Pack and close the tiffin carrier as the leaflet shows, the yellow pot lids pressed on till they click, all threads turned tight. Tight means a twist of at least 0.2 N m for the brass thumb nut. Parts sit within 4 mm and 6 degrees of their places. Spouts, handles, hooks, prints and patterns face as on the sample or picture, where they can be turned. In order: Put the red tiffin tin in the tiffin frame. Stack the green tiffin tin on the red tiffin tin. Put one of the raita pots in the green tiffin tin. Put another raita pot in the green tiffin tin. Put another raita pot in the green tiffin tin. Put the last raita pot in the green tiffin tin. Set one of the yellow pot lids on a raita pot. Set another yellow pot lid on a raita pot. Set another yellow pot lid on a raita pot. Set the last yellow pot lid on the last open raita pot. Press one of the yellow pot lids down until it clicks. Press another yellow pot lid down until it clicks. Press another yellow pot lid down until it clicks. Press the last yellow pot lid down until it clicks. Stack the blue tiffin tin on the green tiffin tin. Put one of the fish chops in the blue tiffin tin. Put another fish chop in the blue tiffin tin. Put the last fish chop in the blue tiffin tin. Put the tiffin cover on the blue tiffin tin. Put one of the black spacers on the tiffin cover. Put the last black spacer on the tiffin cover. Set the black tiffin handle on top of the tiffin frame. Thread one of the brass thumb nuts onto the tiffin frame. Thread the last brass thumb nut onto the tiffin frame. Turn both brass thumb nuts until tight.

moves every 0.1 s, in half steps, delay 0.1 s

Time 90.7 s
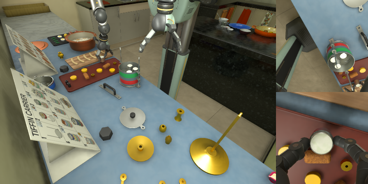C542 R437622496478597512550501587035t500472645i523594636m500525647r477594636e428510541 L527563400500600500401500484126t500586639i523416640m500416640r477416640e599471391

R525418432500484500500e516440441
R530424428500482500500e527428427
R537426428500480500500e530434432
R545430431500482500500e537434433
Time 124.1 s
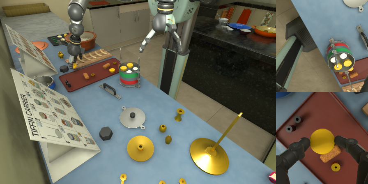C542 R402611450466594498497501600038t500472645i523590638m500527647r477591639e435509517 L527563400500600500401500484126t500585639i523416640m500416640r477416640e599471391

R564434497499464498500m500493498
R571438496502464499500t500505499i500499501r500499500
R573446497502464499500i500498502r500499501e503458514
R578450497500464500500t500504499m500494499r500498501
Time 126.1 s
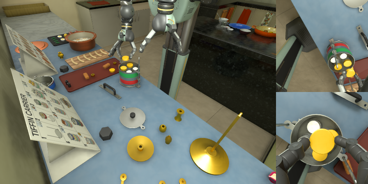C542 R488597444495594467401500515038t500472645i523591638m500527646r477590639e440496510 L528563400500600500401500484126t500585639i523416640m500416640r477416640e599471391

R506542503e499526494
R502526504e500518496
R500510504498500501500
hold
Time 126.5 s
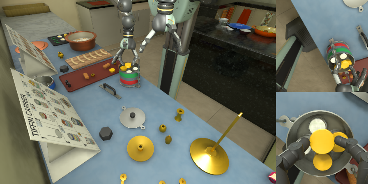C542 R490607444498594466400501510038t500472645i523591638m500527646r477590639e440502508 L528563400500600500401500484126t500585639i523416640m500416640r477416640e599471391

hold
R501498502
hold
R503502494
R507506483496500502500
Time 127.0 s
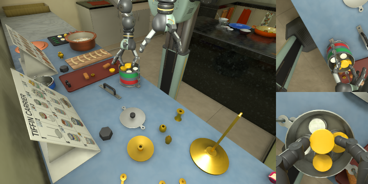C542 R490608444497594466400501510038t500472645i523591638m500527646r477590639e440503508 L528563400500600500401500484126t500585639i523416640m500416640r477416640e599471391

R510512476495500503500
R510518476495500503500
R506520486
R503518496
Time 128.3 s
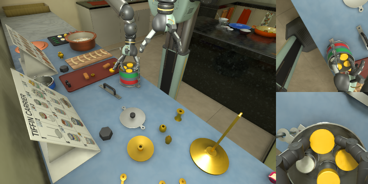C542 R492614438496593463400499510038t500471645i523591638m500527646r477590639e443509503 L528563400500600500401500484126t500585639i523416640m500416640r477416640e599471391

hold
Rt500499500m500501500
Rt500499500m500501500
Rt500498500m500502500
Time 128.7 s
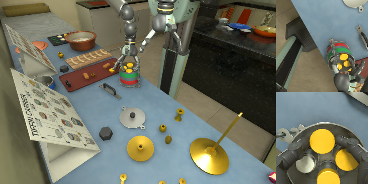C542 R492614438496593463400499510041t500470645i523591638m500529647r477590639e443509503 L528563400500600500401500484126t500585639i523416640m500416640r477416640e599471391

hold
Rt500498500i500503498r500503498
Ri500507495r500508494
Ri500509494r500510493
Rt500499500i500508494r500509493
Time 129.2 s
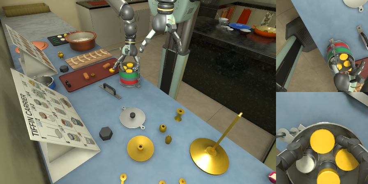C542 R492614438496593463400499510044t500468645i523593636m500531647r477593637e443509503 L528563400500600500401500484126t500586639i523416640m500416640r477416640e599471391

Ri500506495
Rr500503497
Ri500504497
hold
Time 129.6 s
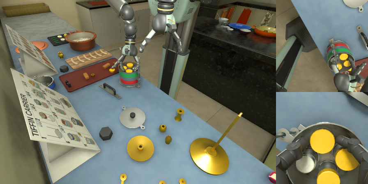C542 R492614438496593463400499510045t500468645i523599632m500531647r477601630e443509503 L528563400500600500401500484126t500585639i523416640m500416640r477416640e599471391

R499490503i500503497
R499478503i500501499
R498460501
R493444499502500499500
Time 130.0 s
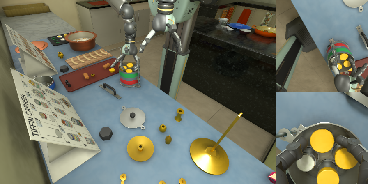C542 R491612438496593463400499510045t500468645i523603629m500531647r477602629e443507503 L528563400500600500401500484126t500586639i523416640m500416640r477416640e599471391

R472434494507500501500
R447430490513498500500
R422438489517498498500
R406452493520498499500
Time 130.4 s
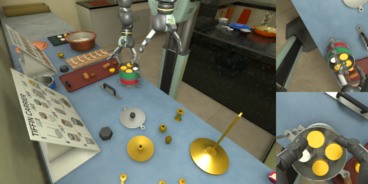C542 R485599436496595468400499509045t500468645i523603629m500531647r477602629e442497507 L528563400500600500401500484126t500586639i523416640m500416640r477416640e599471391

R400472508522498499500
R403492522520498499500
R416510542520498499500
R435522562518498500500e489500522
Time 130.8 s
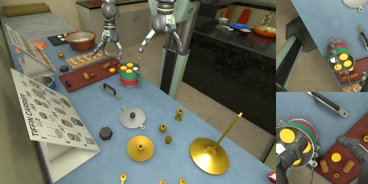C542 R464593437498598483400499508045t500468645i523603629m500531647r477602629e440492513 L527563400500600500401500484126t500586639i523416640m500416640r477416640e599471391

R455538578518498500500
R474550588520498499500
R493560590521498498500
R508564587522496499500
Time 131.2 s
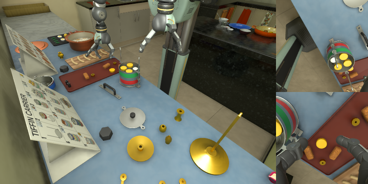C542 R454601453499600497400499506045t500468645i523603629m500531647r477602629e437494519 L528563400500600500401500484126t500585639i523416640m500416640r477416640e599471391

R514570578522496499500
R520574567520498499500
R517570550513500500500
R513560534509500500500
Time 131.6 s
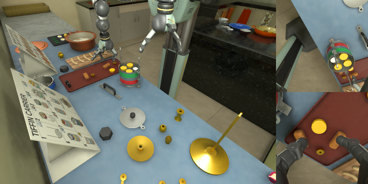C542 R456618472501599514400500503045t500468645i523603629m500531647r477602629e435504517 L528563400500600500401500484126t500585639i523416640m500416640r477416640e599471391

R508542519
R504526507
R501512502
hold
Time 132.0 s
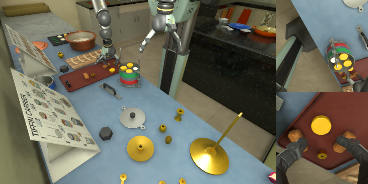C542 R457627475501599517400500503045t500468645i523603629m500531647r477602629e436509515 L527563400500600500401500484126t500585639i523416640m500416640r477416640e599471391

hold
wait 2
R500510504t500498500m500502500
R501526506t500497500m500503500
R501540506500498500500t500497500m500503500
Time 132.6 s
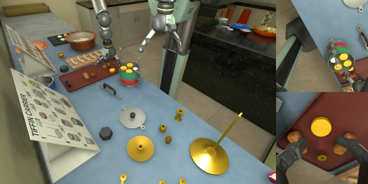C542 R457628475501599517400500503045t500468645i523603629m500531647r477602629e436509515 L528563400500600500401500484126t500585639i523416640m500416640r477416640e599471391

R500546504
R502538504
R502524504
hold
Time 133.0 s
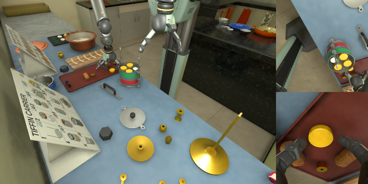C542 R457637475501598517400500503050t500465645i523603629m500533647r477602629e436516513 L527563400500600500401500484126t500585639i523416640m500416640r477416640e599471391

hold
R501502502t500499500
Rm500501500
Rt500502500m500499500
Rt500505500m500495500
Rt500509500m500492500
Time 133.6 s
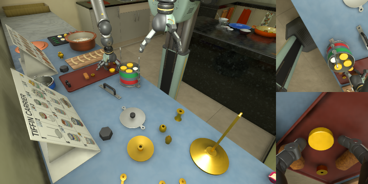C542 R457638475500599517400500503051t500465645i523603629m500533646r477602629e437516513 L528563400500600500401500484126t500585639i523416640m500416640r477416640e599471391

Rt500511500m500488500
Rt500504499i500498501m500495499r500499501
Rt500505499i500494505m500494499r500495504
R500500504t500506499i500494505m500493498r500494505
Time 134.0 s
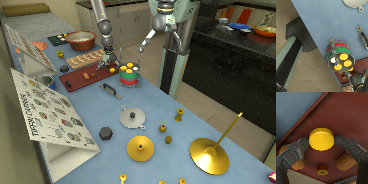C542 R458638475501599517400500503039t500470645i523602629m500527647r477602629e437516513 L528563400500600500401500484126t500586639i523416640m500416640r477416640e599471391

R500494504t500506499i500494505r500494505
R500482504t500505499i500494505m500495499r500494505
R504460503500502500500t500504499i500493505r500494504
R510444506500508500500i500495503r500494504e493462513
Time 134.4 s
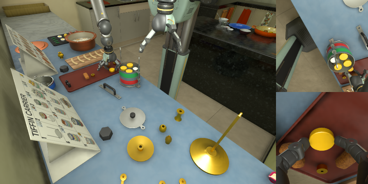C542 R457636475501599517400500503038t500471645i523595635m500527646r477596635e436515514 L527563400500600500401500484126t500585639i523416640m500416640r477416640e599471391

R523432513500518500500i500498501e491454521
R534428521500530500500i500499500r500499501
R542432523500536500500
R545440521502536499500
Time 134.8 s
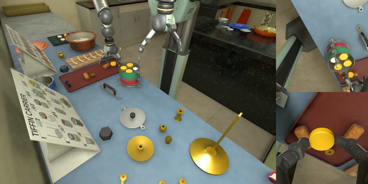C542 R462623478503599516401500516038t500471645i523591638m500527646r477591638e434507519 L528563400500600500401500484126t500586639i523416640m500416640r477416640e599471391

R549444519502536499500
R552448517499536498500
R556450516499536498500i500500501m500494499r500499501
R558450512502538499500t500505499i500499501m500493498r500498501
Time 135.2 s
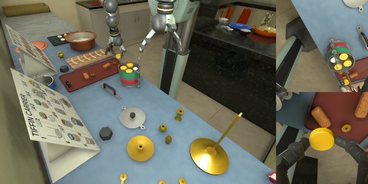C542 R472610482507599515409500542038t500471645i523590638m500527646r477591638e433502524 L527563400500600500401500484126t500585639i523416640m500416640r477416640e599471391

R559452505502538499500i500497502r500497502
R561454495502538499500r500498501
R560456486500538500500m500493499r500498501e513480477
R558460476500536500500
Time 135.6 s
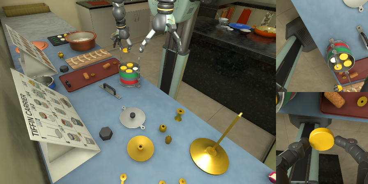C542 R485600482511599512425500566038t500471645i523588640m500527646r477589640e434498524 L527563400500600500401500484126t500586639i523416640m500416640r477416640e599471391

R553466463500536500500
R549472451501538497500
R539482441499538498500
R528492438500536500500
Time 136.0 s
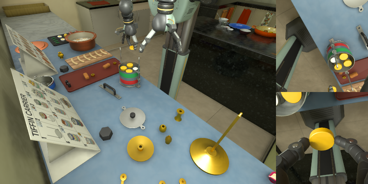C542 R497592474514599509447500585038t500471645i523588640m500527647r477587640e437495516 L528563400500600500401500484126t500585639i523416640m500416640r477416640e599471391

R519504433500536500500t500504499m500494498
R513512430500536500500t500503500i500501500m500495499r500501499
R505524436500536500500i500502499r500502499
R501536443498534501500r500503498
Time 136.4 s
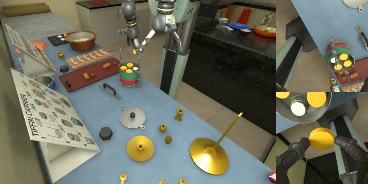C542 R502593459516599505472500596038t500471645i523588640m500527646r477587640e442498506 L528563400500600500401500484126t500586639i523416640m500416640r477416640e599471391

R499546455497526499500t500504499i500501499e512530476
R496548471497516499500
R497538486498508501500
R498522496
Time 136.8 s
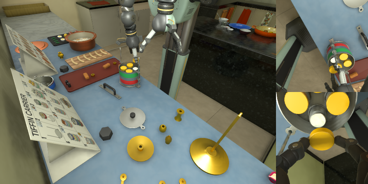C542 R502602448517598502491500600038t500471645i523589639m500527647r477590639e445505500 L528563400500600500401500484126t500585639i523416640m500416640r477416640e599471391

R501510502
hold
hold
hold
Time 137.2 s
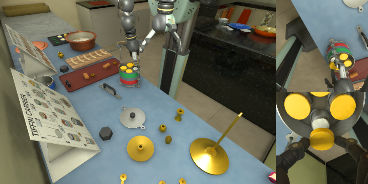C542 R501606447517599501493500600038t500471645i523590639m500527647r477590638e446507499 L528563400500600500401500484126t500586639i523416640m500416640r477416640e599471391

hold
hold
R497498504
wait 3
R499514503
R498528501
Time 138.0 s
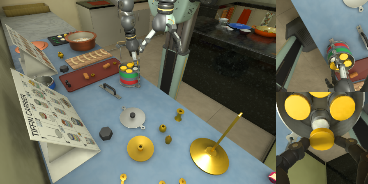C542 R501606447517599501492500600038t500471645i523590639m500527647r477590638e445507500 L528563400500600500401500484126t500585639i523416640m500416640r477416640e599471391

R498532501
R499530503
R499524503
R501516502
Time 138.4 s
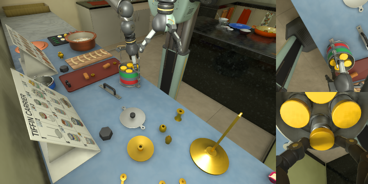C542 R501612447517599501492500600038t500471645i523590639m500527647r477590638e446511499 L528563400500600500401500484126t500585639i523416640m500416640r477416640e599471391

R502506504
hold
hold
R499498503t500502500i500501500m500496499
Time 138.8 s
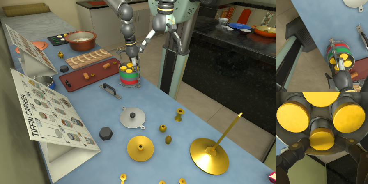C542 R501615447517599501492500600038t500471645i523590639m500527647r477590638e446513498 L528563400500600500401500484126t500585639i523416640m500416640r477416640e599471391

Rt500501500m500498500
Rt500499500i500499500m500501500
Ri500499500
Rt500499500i500499500m500501500
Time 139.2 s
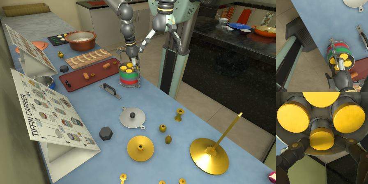C542 R501615447517599501492500600040t500470645i523590639m500528647r477590638e446513498 L528563400500600500401500484126t500586639i523416640m500416640r477416640e599471391

Rt500499500m500501500
Rt500497500m500503500
hold
Ri500504498m500502500r500504498
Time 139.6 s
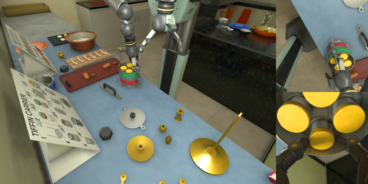C542 R501615447517599501492500600042t500469645i523589639m500529647r477590638e446513498 L528563400500600500401500484126t500585639i523416640m500416640r477416640e599471391

Ri500508494r500508495
Ri500510493r500509493
Ri500508493r500507494
Ri500506495r500504496
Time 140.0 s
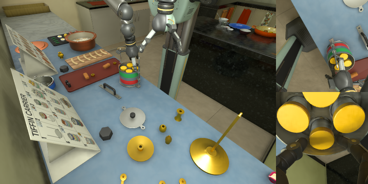C542 R501615447517599501492500600046t500467645i523598633m500531647r477598633e446513498 L528563400500600500401500484126t500586639i523416640m500416640r477416640e599471391

Rr500505496
Ri500503498
hold
R499490503r500504497
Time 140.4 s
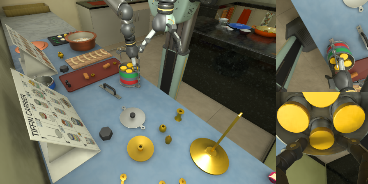C542 R501615447517599501492500600046t500467645i523603629m500531647r477601631e446513498 L528563400500600500401500484126t500585639i523416640m500416640r477416640e599471391

R499480503
R501462502
R501444502
R491426496
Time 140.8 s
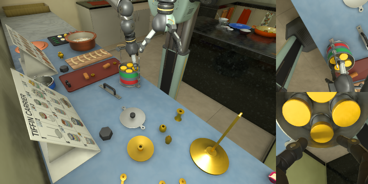C542 R501609447517599501492500600046t500467645i523603629m500531647r477602629e446510499 L528563400500600500401500484126t500586639i523416640m500416640r477416640e599471391

R485418490
R478430480
R473458476
R472492477
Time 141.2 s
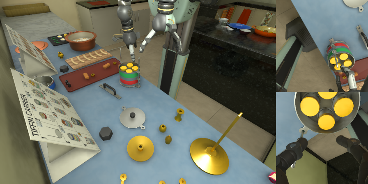C542 R497593443517599501493501600046t500467645i523603629m500531647r477603629e445501501 L528563400500600500401500484126t500586639i523416640m500416640r477416640e599471391

R474522480
R482546487
R490554494e506528486
R496542500
